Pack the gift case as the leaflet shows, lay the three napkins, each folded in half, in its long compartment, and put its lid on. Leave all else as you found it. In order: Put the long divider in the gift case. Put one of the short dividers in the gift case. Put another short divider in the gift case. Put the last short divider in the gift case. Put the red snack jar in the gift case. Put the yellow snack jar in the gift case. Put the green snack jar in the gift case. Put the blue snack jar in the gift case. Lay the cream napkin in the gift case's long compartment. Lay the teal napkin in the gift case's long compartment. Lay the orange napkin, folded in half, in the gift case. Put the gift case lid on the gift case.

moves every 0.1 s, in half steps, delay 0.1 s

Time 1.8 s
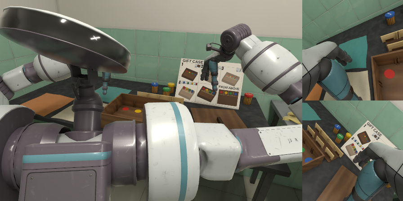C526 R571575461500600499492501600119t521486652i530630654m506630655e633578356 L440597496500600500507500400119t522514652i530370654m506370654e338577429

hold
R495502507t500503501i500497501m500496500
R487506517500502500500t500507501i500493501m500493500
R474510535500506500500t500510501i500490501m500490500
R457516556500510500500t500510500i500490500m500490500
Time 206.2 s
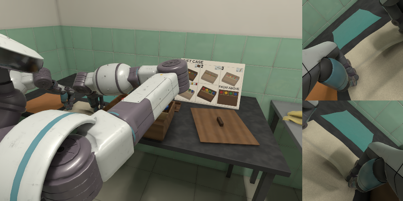C526 R426634488506600499523500597000t519551654i530560654m507559654e522556421 L379633502495600504460501408000t519448653i530438655m504443653e267592426

Lm502509495
hold
hold
hold
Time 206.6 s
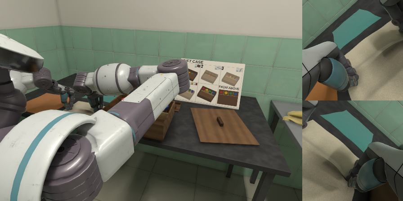C526 R426634488506600499523500597000t521551654i530560654m510560654e522556421 L379633502495600504460502408000t522449653i530438655m510441654e267592426

R498502500 L500500500
R498498500 L500496500
R500492500 L500490500
R500486500 L500486500
R500484500 L500484500
R500484500 L500484500
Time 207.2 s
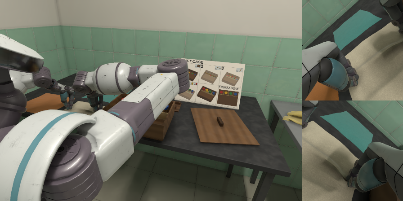C526 R426633488506600499523500597000t521551654i530560654m510560654e523555421 L379631502495600504460502408000t522449653i530438655m510441654e267592426

R500484500 L500484500t499500500i500498500m496495501
R500484500 L500484500
R500486500t500501499i500504500m496505500 L500488500
R500490500 L500492502t501491497i499507497m499500499
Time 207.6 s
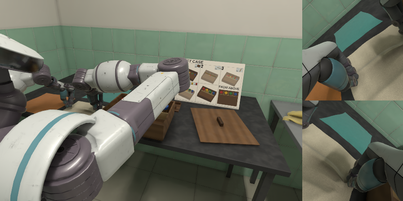C526 R426630488506600499523500597000t521551654i530560654m510560654e523554420 L379628502495600504460502408000t521449653i530435655m507438654e267591426

Rt501503499i499501500m497503500 L500496502
Rt504526489i499484493m499494497 Lt502492498i500505498
Rt503521492i499487494m500494497 Lt502495498i500504499m500501500
Rt502509497i499494498m500498500 Lt501499499i500501499m500499500
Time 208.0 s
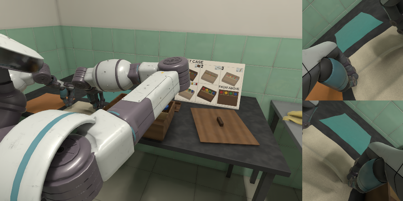C526 R426629488506600499523500597000t520552653i531564655m506563653e523553420 L379627502495600504460501408000t520448653i530435655m506437654e268591427

Rt501503499i499499500m500501501 Lt501500499i500501499
Rt501500500i500500499m500501501 Lt501498499i500502499m500501500
Rt501500499i500500499m500501500 Lt501497499m500501500
hold
